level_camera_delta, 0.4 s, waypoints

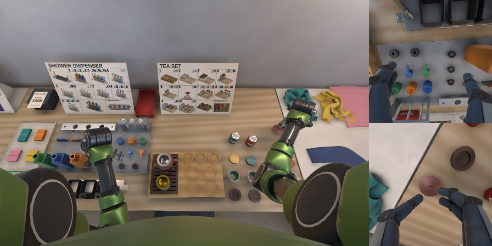R 541 818 426, 0 100 0, -79 0 -61, 29, tips 0 -23 144, 12 23 146, -12 24 146. L -372 777 244, 0 100 0, -99 0 17, 126, tips 0 75 145, 12 -74 146, -12 -74 146. Base. Head 0 62. Camera 1694, 0 88 47, 100 0 0

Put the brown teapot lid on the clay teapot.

R499512500500500500503t500498501i500501501m500501501 L500500500t500501500i500500500m500500500 B500500500 E500500
